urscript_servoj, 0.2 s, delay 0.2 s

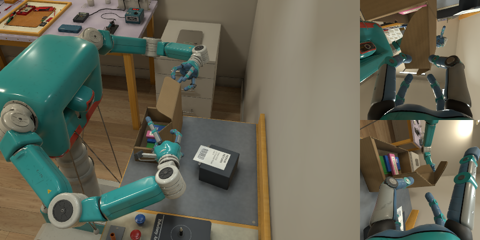R joints 59 45 -28 74 138 -87 -14, 501 -149 994, -30 93 -19, 75 36 55, 37, tips 0 -25 123, 94 0 111, 0 25 123, -90 0 114. L joints 51 52 -30 84 -32 75 52, 480 161 986, -22 -97 -5, 79 -15 -60, 49, tips 0 31 123, 31 0 123, 0 -31 123, -31 0 123. Torso joints 329. Base. Camera 696 -844 1735, -15 72 -68, 98 21 0
servoj([1.0340, 0.7891, -0.4965, 1.2899, 2.4129, -1.5120, -0.2519]) # right
rq_move(180) # right
set_thumb([0.000, -0.025, 0.123]) # right
set_index([0.094, 0.000, 0.111]) # right
set_middle([0.000, 0.025, 0.123]) # right
set_ring([-0.090, 0.000, 0.114]) # right
servoj([0.8835, 0.9005, -0.5264, 1.4661, -0.5552, 1.3175, 0.9035]) # left
rq_move(157) # left
set_thumb([0.000, 0.031, 0.123]) # left
set_index([0.031, 0.000, 0.123]) # left
set_middle([0.000, -0.031, 0.123]) # left
set_ring([-0.031, 0.000, 0.123]) # left
set_torso([0.329])
set_base([0.000, 0.000, 0.0000])

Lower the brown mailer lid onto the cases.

servoj([1.1097, 0.7051, -0.5343, 1.2070, 2.4026, -1.5698, -0.2518]) # right
rq_move(163) # right
set_thumb([0.000, -0.029, 0.123]) # right
set_index([0.097, 0.000, 0.108]) # right
set_middle([0.000, 0.029, 0.123]) # right
set_ring([-0.094, 0.000, 0.110]) # right
servoj([0.9619, 0.8281, -0.5782, 1.4073, -0.5824, 1.3494, 0.9028]) # left
rq_move(137) # left
set_thumb([0.000, 0.036, 0.123]) # left
set_index([0.036, 0.000, 0.123]) # left
set_middle([0.000, -0.036, 0.123]) # left
set_ring([-0.036, 0.000, 0.123]) # left
set_base([0.000, 0.000, 0.0001])
